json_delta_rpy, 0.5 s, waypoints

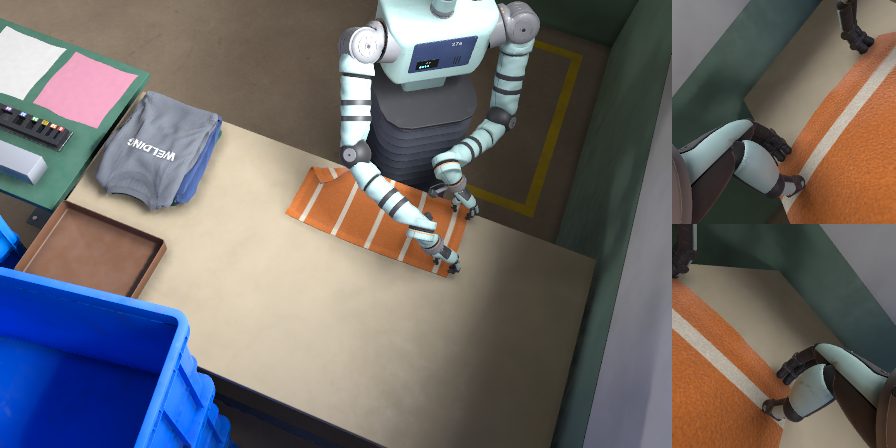R 579 -75 817, 0 0 -100, 60 80 0, 31, tips 13 17 105, 18 61 105, 3 61 105. L 417 33 816, 0 -1 -100, -68 -74 0, 31, tips 12 -18 104, 18 -61 106, 3 -61 106. Base. Camera 1325 -672 2671, -45 15 -88, 22 97 5

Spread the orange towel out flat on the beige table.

{"right": {"position": {"x": -0.6, "y": -0.3, "z": -3.8}, "grip": 0.40, "thumb": {"thumb_x": -0.3, "thumb_y": -0.7, "thumb_z": -1.1}, "index": {"index_x": 0.0, "index_y": -0.2, "index_z": 0.5}, "middle": {"middle_x": 0.0, "middle_y": -0.1, "middle_z": 0.0}}, "left": {"position": {"x": -0.3, "y": -0.2, "z": -4.8}, "rotation": {"roll": 0.0, "pitch": 0.1, "yaw": 0.0}, "grip": 0.40, "thumb": {"thumb_x": 1.0, "thumb_y": 0.9, "thumb_z": -0.1}, "index": {"index_x": 0.0, "index_y": -0.1, "index_z": 0.0}, "middle": {"middle_x": 0.0, "middle_y": -1.0, "middle_z": -1.0}}}
